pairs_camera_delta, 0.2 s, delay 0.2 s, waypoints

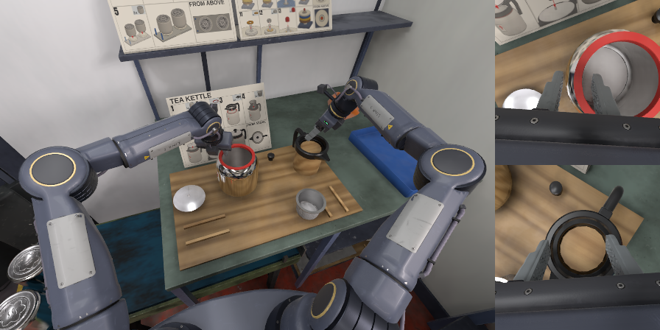R 249 -125 805, -35 41 84, 59 -60 54, 70. L -100 -47 762, 5 32 95, 99 10 -9, 35. Base. Head -10 48. Camera 720, 0 -67 -74

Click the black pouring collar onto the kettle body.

R: position x=+10 y=+18 z=+19 rotation rx=+0.3 ry=+0.0 rz=-0.3 | L: position x=-17 y=+1 z=-17 rotation rx=+0.0 ry=+0.3 rz=+0.3 | base forward=+0 left=+0 turn_left=+0.0 | head pan=-0.1 tilt=+0.0
